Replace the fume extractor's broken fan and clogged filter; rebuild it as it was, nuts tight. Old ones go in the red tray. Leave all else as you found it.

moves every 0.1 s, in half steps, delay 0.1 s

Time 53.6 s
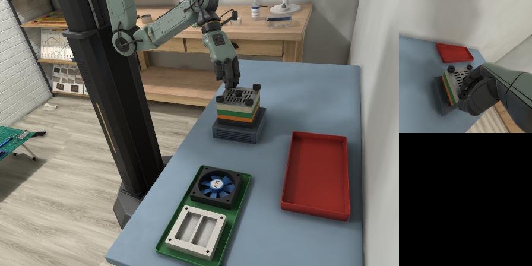C536 R512616476500600500520500402022t520536649i531577650m508577649r487549580e424590532

R502500499501538502500t500501500i499500500m500499500
R502500499501500502500t502517495i498493498m500493497r500500498
R500500500501464502500t504530488i498487495m499487494r500500496
R497498499500442500500t504532487i498485495m499486494
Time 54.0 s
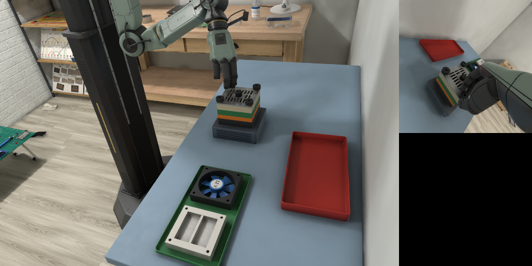C536 R512616477499600500505500400017t520539648i530574649m508575649r487549578e430590529

R497498499502432499500t503527489i498488496m499487495r500500497
R499498498502432499500t502528489i498487496r500500497
R499498498499434498500t501526490i498488496m500488495r500500497
R499498498499438498500t501524491i498489496m500489495r500501497
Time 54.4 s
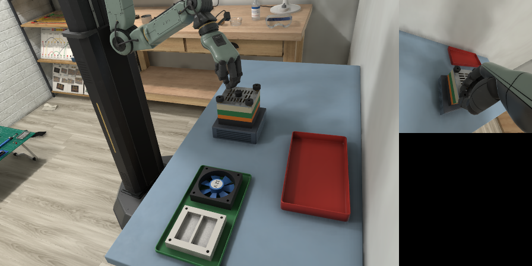C536 R512616477499600501552501415015t521540648i530574649m507575649r487549574e421589534

R499498498499440498500t501522492i498490497m500490496r500501497
R499498498499440498500t501520493i499491497m500491496r500501497
R499498498502442499500t500519493m500492496r500501497
R500498500502442499500t500518493i499492497r500501497
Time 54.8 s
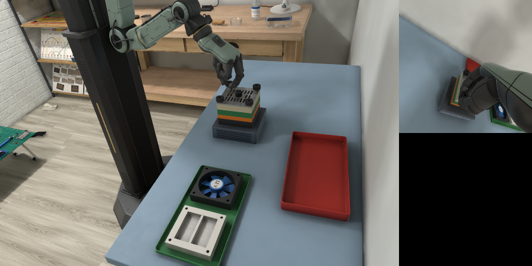C536 R511616476499600499584500446015t520540648i530574649m508575649r487550570e420589538

R502498499500438500500t500517494r500501498
R502498499500436500500t501520493i498491497m500490496
R500498500502432499500t502525491i498489497m500488496
R502498499502426499500t503527489i498488496m500487495
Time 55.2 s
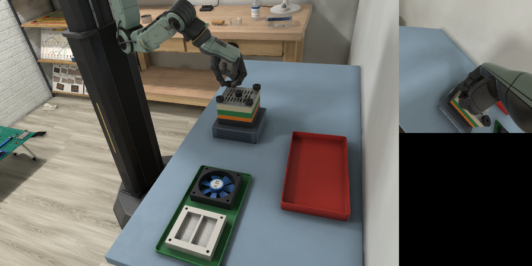C536 R511616476500600499600500491016t519540648i530574649m508575649r487551567e426590535

R502498499500428500500t503529489i498487496m499485494
R502498499501438502500t503528490m499486495
R502498499501458502500
R502498499501482502500t502525491i499489496m500489495
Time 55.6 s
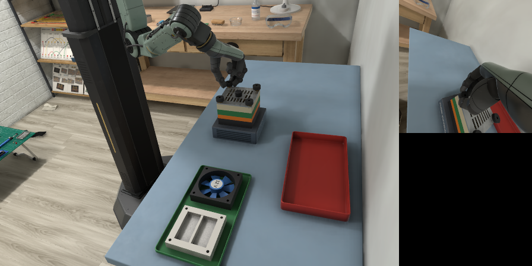C536 R511616476501600499592500540015t519539648i530573649m507574649r487551567e436590524

R500498500501496502500t501522492i499491497m500490496
Rt501519493i499492497m500491496
Rt500513497i499495499m500494498r500501499
Rt500511497i499496499m501495498
hold
R501498502t500511497i499496499m500495498
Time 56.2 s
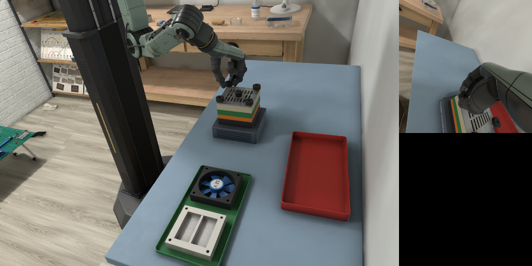C536 R511616476500600499590500544016t519539648i531574650m508575650r487552567e438590522

Rt500510497r500500501
Ri499497499
Rt500511497i499496499
hold
R500498500500504500500t500509497i500497499m500496498
R500498500500522500500t500503499i500499499m500499499
R500498500500542500500t500499500i500501500m500501500
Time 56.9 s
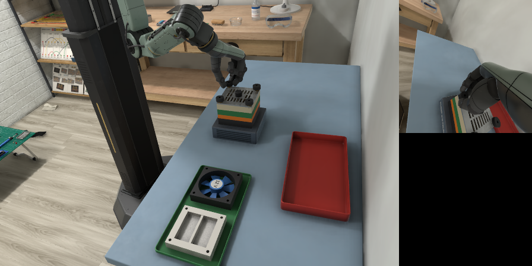C536 R511616476500600500590500543017t519538648i530574650m508575649r487552567e438590522

R501498502500560500500
R499498503500574500500t501499500i500501500m500501500
R498500501499574498500i500501500
R500500500497570499500t501497500i500503500m500503500
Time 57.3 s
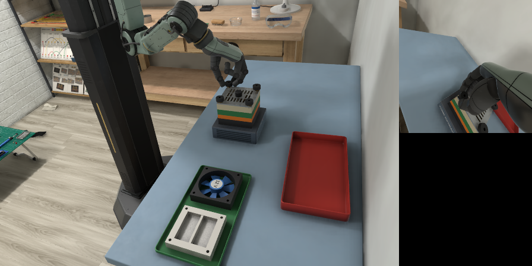C536 R512616476499600501600501501020t519536649i530575650m508576650r487552567e430590531

R500500500498564501500t500496500i499505500m500503500
R500500500497560499500t500497500i500503500
R501502502497558499500r500498505
R499502503500558500500r500496508
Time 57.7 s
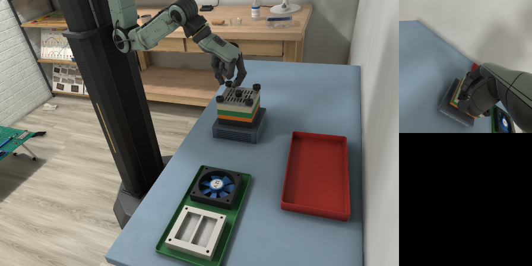C536 R512615476500600500588500453028t519533649i530580650m508580650r487552567e422589538

R498500501500558500500r500497508
R500500500498558501500i500501500r500499506
R503500501498560501500r500500504
R503500501500564500500t500502500i500498500m500498500r500500503
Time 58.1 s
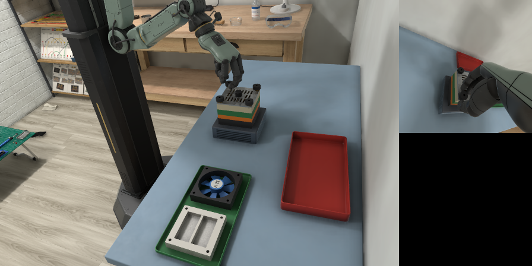C536 R512615476500600500559500419028t519533648i530580650m508580650r487548577e419589536

R501502502500568500500t500505500i500496500m500496500
R500502500501568502500i500496500m500496500
R502500499501558502500t500504500i500496500m500496500
R503500501501534502500t500501500i500499500m501500500
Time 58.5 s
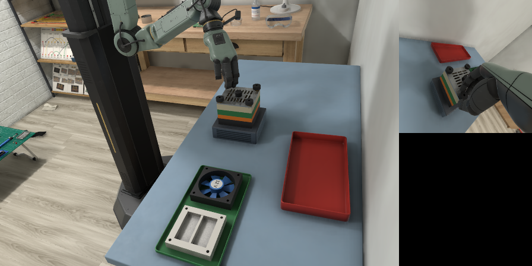C536 R512616477501600500513500401021t519536649i531577650m508576650r487548580e427590530

R501500502501496502500t502513496i499495498m500495498r500500498
R498500501501462502500t504526491i498489496m499489495r500500496
R497500499501440502500t504529489i498486496m499486494
R497500499500430500500i498487496m500488495r500500496
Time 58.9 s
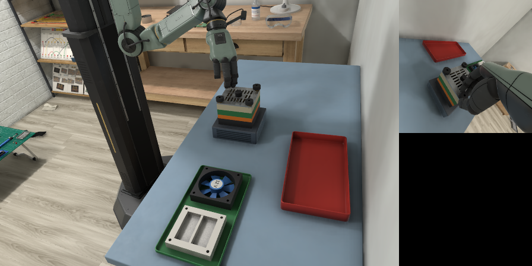C536 R512616477500600500511500401016t520540648i530575649m508574649r487548578e428590530

R499500498500432500500t501527490i498486496m500488495r500500497
R500500500500436500500t500525490m500489495r500500497
R500500500501438497500t499523491i499488496m499490496r500501497
R500500500501440497500t499520493i499489497m500491497r500501497
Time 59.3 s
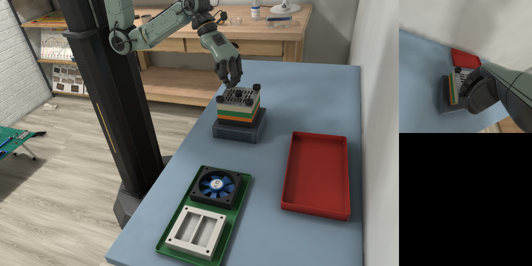C536 R512616477499600500558501419014t521540648i530574650m508573649r487548573e420589535

R500500500499442498500t499518494i499491497m500492497r500501497
R502500499500442500500t499517495m500492497r500501497
R502500499500442500500t499514495i498493497m500493497
R500500500500440500500i499495498m500494497r500501498
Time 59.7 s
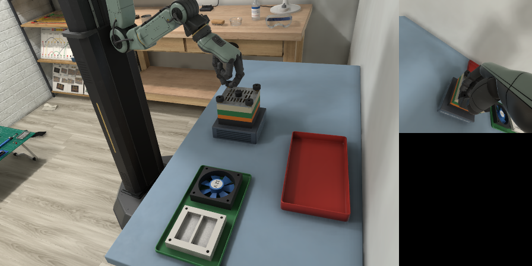C536 R512615476500600500588500452015t520540648i531574649m508574649r487550569e421589538

R500500500500436500500t500513496r500502499
R500500500501430502500t500516495i499494498m500493497
R502500499501424502500t501519494i498492498m500491497
R502500499503428501500t500509498i499496499m500496499r500499500
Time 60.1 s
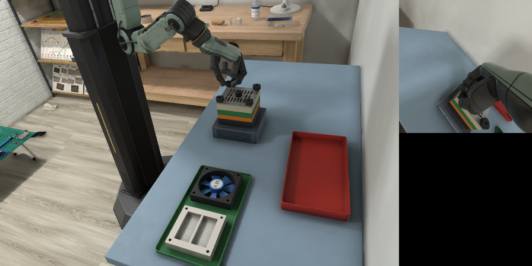C536 R511616476500600499600500500015t519539648i531574649m508574649r487552567e429590533

R502500499503440501500t500499500i501500500m500501500
R500500500501474502500i500501500
R501500502501518502500i500501500m500501500
R499500503500552500500t499500500i500501500m500501500
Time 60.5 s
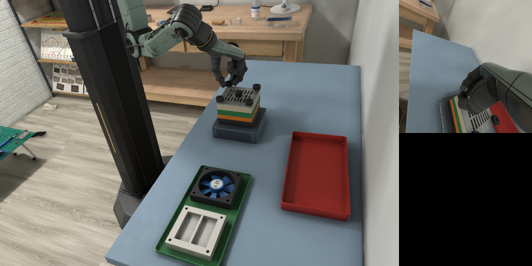C536 R512615476500600500592500539018t520537648i532575649m508574649r487551567e437590523

R499500503500572500500t500499500i500502500m500502500
R499500503500576500500t501498500i500504500m500504500
R501500502497572499500i500503500
R500500500497568499500i500500499
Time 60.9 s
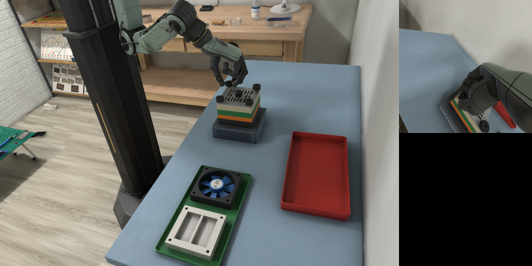C536 R512615476500600501600500493022t519536648i531577649m508577649r487551567e429590533

R500500500499562498500t500498500i499500500r500498505
R500498500497560499500t500498500m500501500r500497507
R500500500498558501500t500498500i500502501r500498508
R501500502500558500500m500501501r500500507
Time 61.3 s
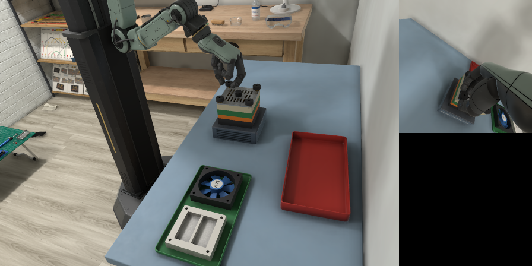C536 R512616476500600500585500447026t519534648i531579649m508579649r487549572e421589538

R501500502500560500500
R500500500498560501500r500500503
R502500499498562501500i500499500m500498500
R502500499498566501500t500504500i500495500m500495499
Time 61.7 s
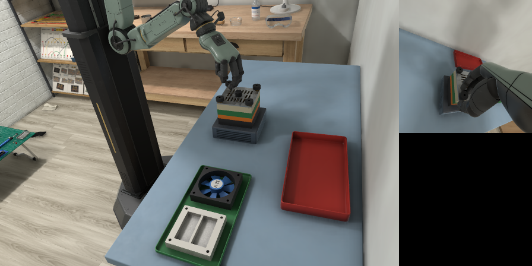C536 R511616477500600501553501415028t519533648i531580650m508580650r487549579e419589535

R503500501500570500500m500494500
R503498501500562500500i500495500m500495500
R503500501501546502500t500503500i499500500
R500500500502510503500i499498499
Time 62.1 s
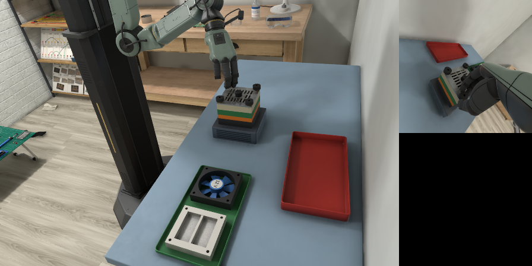C536 R512615476501600500506500400020t519536648i531575650m508575650r487548580e428590530

R498500501501474502500t502517495i499492497m500491496r500500497
R498500501500448500500t503528489i498485495m499485493r500500496
R498500501500432500500
R497500499500430500500t502525491m499485494r500500497
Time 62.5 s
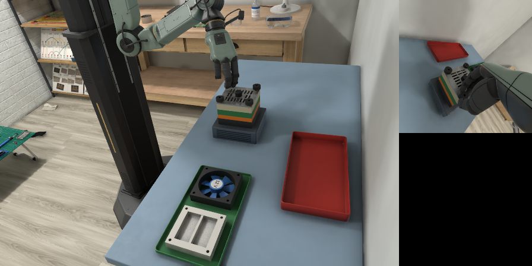C536 R512616477500600500518500402016t520539648i531574649m508574650r487548577e426590531

R497498499500434500500m500486494r500500497
R498498501499438498500t501523492i498487496r500500497
R498500501499440498500t501521493i499489497m499488495r500501497
R497500499499440498500t500519494i499491497m499489495r500501497
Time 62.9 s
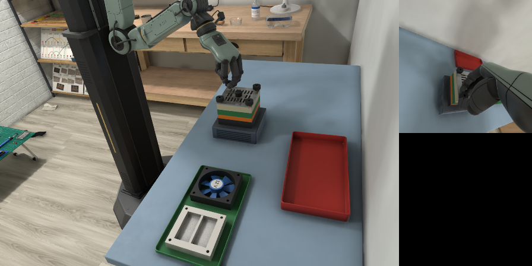C536 R512615477499600500564500423015t521539648i530573649m508574650r487548573e419589536

R499500498502442499500t500517495m499490496r500501497
R500500500502442499500t500515495i498492498r500501497
R499500498500440500500i499493498m500491496
R499498498500436500500t501515495i499494498r500502498
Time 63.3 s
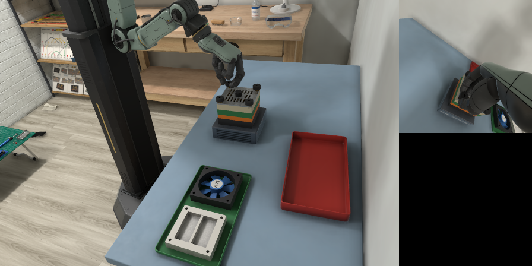C536 R512616476500600500591500458016t519538648i531573649m508574650r487550569e422589538

R499500498502432499500t501515496
R499500498502426499500
R499500498500426500500t501516495i498493498
R501498497501436502500
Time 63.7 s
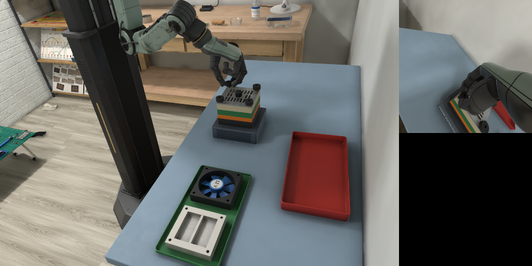C536 R512616476500600499600500509016t519538648i531573649m508574650r487552567e431590531

R502498499501452502500
R500498500503474501500
R500496500
R500494500t501513496i500494498m499492497
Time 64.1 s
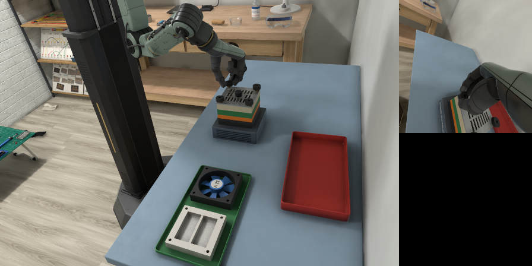C536 R512615476500600500590500544016t519538648i530573650m508574650r487552567e438590522

R500494500t501511497i500495499m499493498
hold
Rm500493497
Rt501510497i499496498
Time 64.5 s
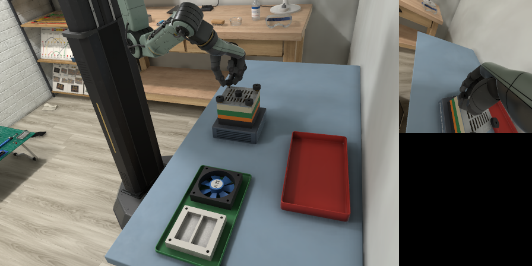C536 R512614476500600500590500544017t519538648i531573650m508574650r487552567e438590521

Rm500494497
R500498500t500509498i499496499
R500492500t500512497m500494497
R500482500t501514496i499494498m500492497
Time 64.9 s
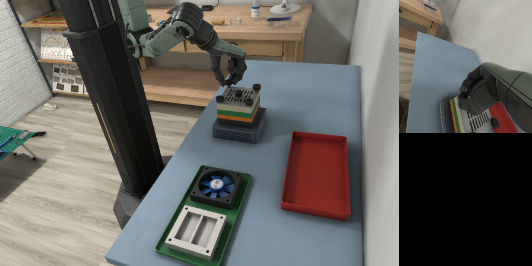C536 R512614476500600500590500544017t520537648i531573649m508574650r487552567e438590521

R500474500
R501472506500504500500t501513496i499495498m500493497
R507482524500514500500
R513496543500524500500
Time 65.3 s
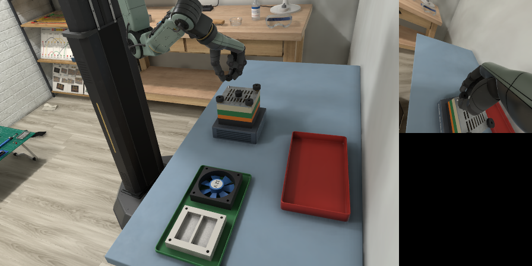C536 R512609476500600500591500543017t519538648i531573649m508574650r487552567e439590520

R520512562500536500500t501515496i499494499m499491497
R525522576500544500500t502518495i499492498m499490496
R523530572500542500500t502520493i499491497m499489495
R520536562499538498500t501518494
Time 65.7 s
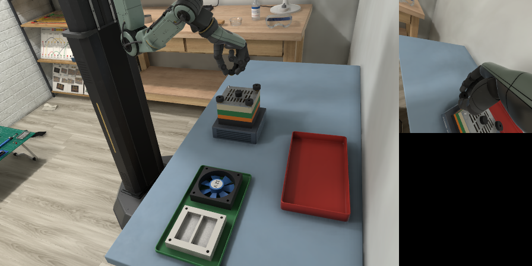C536 R516611489499600500598501518016t520538648i531573650m508574650r487552567e430590531

R516540556499534498500t501517495i498493498m500490496
R515540554499532498500t501516495
R512530537501522497500
R504514516
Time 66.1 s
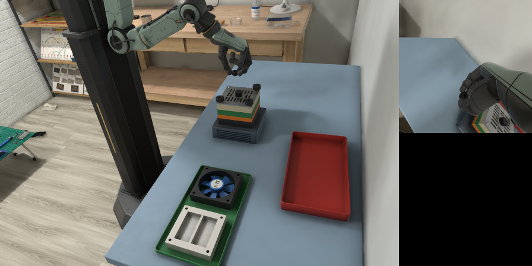C536 R520619502499600500600501491016t519538648i530573650m508574650r487552567e417589536

Rt501515496i499494498
Rt501509498i500496499m499493498
hold
Ri500497499m499494498
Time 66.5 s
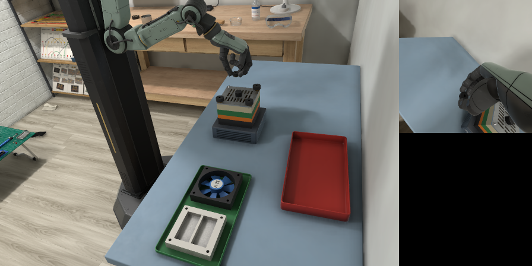C536 R520621504500600500599500488017t519537648i530573650m508574650r487552567e415588537

R501500502
R510500510t501509498m500495498
R525502523499502498500i499497499
R544512544497504499500
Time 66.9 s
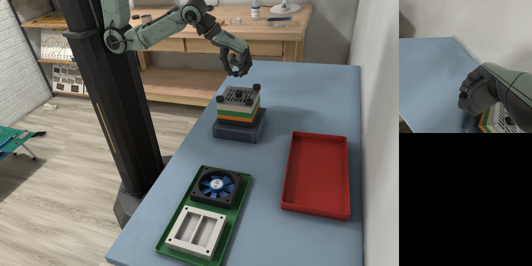C536 R521621505500600500599500488017t520537648i531573650m508574650r487552567e415588536

R557528559500506500500
R553554557t500510497m500494497
R538578543500502500500t500511497i499496499
R520592523t500512496
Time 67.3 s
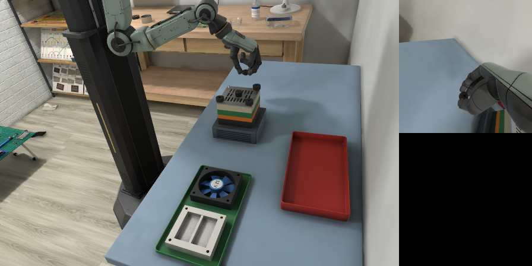C536 R532628516500600499599500484017t520537648i531573650m508574650r487552567e419589531

R506592506t501513496i499495498m500493497
R497576499t501514496i499494498m500492497
R497552499t501515496i499493498m499491497
R497526499t501517495i499492498m499490496
